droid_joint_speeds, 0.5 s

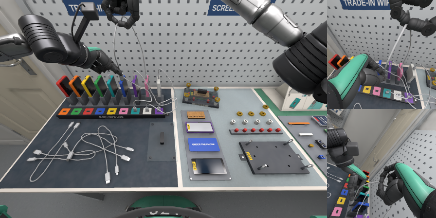R joints 100 16 -69 69 114 -53 -27, 546 138 387, 8 45 -89, 20 87 46, 0, tips 19 39 106, 21 51 108, 6 45 63, -10 43 56, -22 42 51. L joints 113 69 -100 125 61 -61 106, 517 168 250, 25 -50 -83, -88 -47 1, 0, tips 15 -41 125, 17 -53 126, 6 -44 67, -10 -42 59, -21 -41 54. Torso joints 284. Base. Head 0 43. Camera 119 0 487, 67 0 -74, 0 -100 0

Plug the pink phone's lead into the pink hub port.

[-0.29, 0.47, -0.15, 0.76, -0.33, 0.43, 0.45, 1.00, 0.000, 0.000, 0.000, 0.000, 0.000, 0.000, 0.000, 0.000, 0.000, 0.000, 0.000, 0.000, 0.000, 0.000, 0.000, -0.16, 0.20, -0.06, -0.01, 0.14, 0.29, -0.39, 1.00, 0.001, -0.004, -0.001, 0.000, 0.002, -0.001, 0.000, -0.002, -0.001, -0.002, 0.000, -0.001, 0.000, 0.000, 0.000, 0.000, 0.000, 0.000, 0.000, 0.00, 0.00]
